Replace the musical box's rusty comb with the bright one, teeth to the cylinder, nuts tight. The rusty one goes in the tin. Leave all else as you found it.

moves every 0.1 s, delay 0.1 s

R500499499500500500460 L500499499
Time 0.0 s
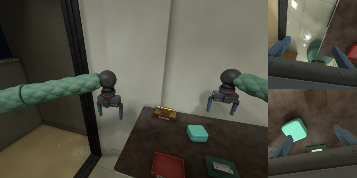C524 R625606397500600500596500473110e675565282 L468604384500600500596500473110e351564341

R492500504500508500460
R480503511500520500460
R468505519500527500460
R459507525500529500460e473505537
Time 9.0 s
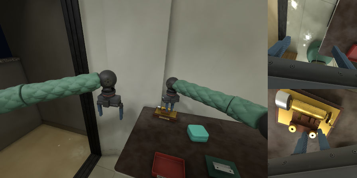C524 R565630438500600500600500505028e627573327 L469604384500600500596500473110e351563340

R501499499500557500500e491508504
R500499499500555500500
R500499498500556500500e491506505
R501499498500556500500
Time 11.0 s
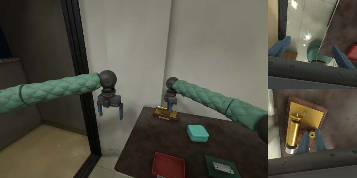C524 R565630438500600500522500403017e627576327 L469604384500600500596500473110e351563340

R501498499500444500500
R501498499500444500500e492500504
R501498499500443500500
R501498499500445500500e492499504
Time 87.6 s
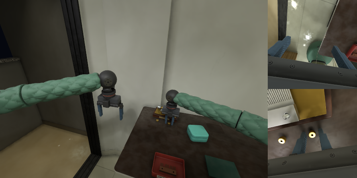C524 R563646422500600499592500460032e637584319 L469604384500600500596500473110e351564340

hold
R500498498
R500498498501501500479
hold
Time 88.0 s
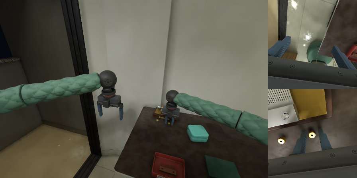C524 R563646422500600500592500460022e637584319 L469604384500600500596500473110e351564341

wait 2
R500498499500499500492
R500494499500495500500
R501489499500489500500
R501484499500473501500e495493505
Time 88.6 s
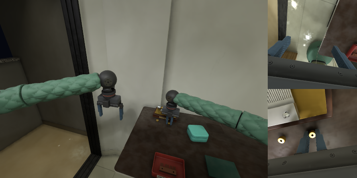C524 R562646422500600500593500463017e637584319 L469604384500600500596500473110e351564341

R500480499500458501500e496487505
R500476499500451500500
R501475499500449500500
R501477499500450500500
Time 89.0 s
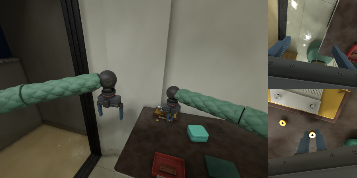C524 R562638422500600500599500516017e638578320 L469604384500600500596500473110e351564341

R501478500500449500500e495489504
R500481501500449500500e492489507
R501484503500450500500e491492507
R502487506500449500500e490494507
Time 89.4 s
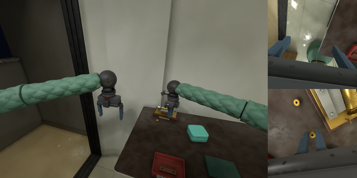C524 R563629422500600500561501579017e638572320 L469604384500600500596500473110e351564341

R502488508501448500500e488496509
R502493510501449500500e487499509
R503494512501449500500e486500509
R504496515500449500500e482501512
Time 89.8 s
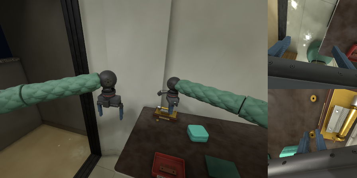C524 R563625426500600500488500599017e636569322 L469604384500600500596500473110e351564341

R504498518500449500500e480502512
R504500518501450500500e479503514
R503497517501449500500e479500513
R503499512501449500500e483502510
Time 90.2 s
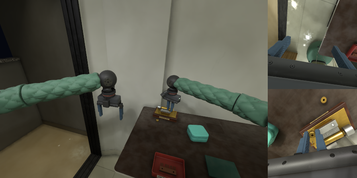C524 R565625434500600499423500564017e631568325 L469604384500600500596500473110e351563340

R503498508501453500500e486503508
R502499503500471500500e489505505
R500498500500489500500
hold
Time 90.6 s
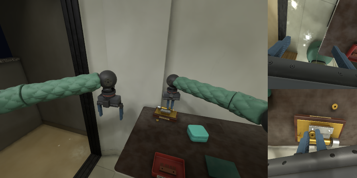C524 R565625438500600500400500506017e628568327 L469604384500600500596500473110e351564340

hold
R501503499
R501506499
R500507499
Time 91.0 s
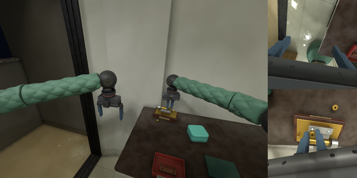C524 R565626438500600500400500504017e627568327 L469604384500600500596500473110e351564340

R500505499
R500505498
R501504498
hold
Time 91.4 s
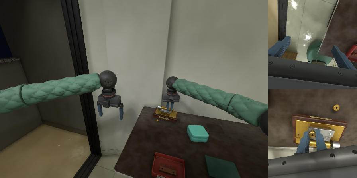C524 R565629438500600500400500504017e627570327 L469604384500600500596500473110e351564340

R501500499
hold
hold
R500500499500523500500
R500500499500546500500e491504505
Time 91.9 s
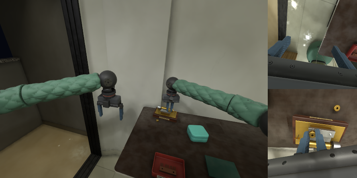C524 R565630438500600500400500504017e627571327 L469604384500600500596500473110e351564341

R500500499500554501500
R501500499500556500500
R501500499500556500500e492505504
R500500499500556500500
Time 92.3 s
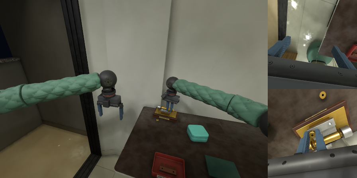C524 R565629438500600500429500570017e627571327 L469604384500600500596500473110e351563341

R500500499500555500500
R500500499500556500500e491506505
R500500499500556500500
R500500499500555500500
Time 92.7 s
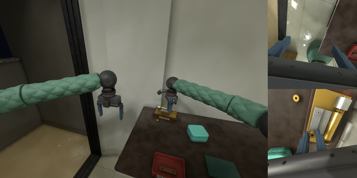C524 R565629438500600499504501600017e627572327 L469604384500600500596500473110e351564341

R500500499500555500500e491506505
R500500499500555500500
R500500499500555500500e491505505
R501500499500555500500
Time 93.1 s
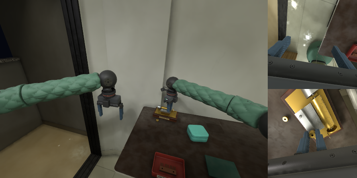C524 R565629438500600499576500565017e627573327 L469604384500600500596500473110e351564341

R501500499501555500500
R501500499501556500500e493505504
R500500499500556500500
R500500499500556500500
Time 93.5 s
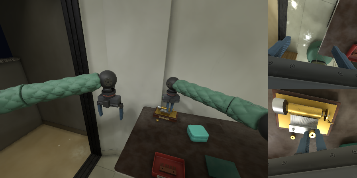C524 R565630438500600500599500488017e627574327 L469604384500600500596500473110e351564341

R500500499500555500500e492508503
R501500499500555500500
R501500499500556500500e491506505
R501500499500556500500
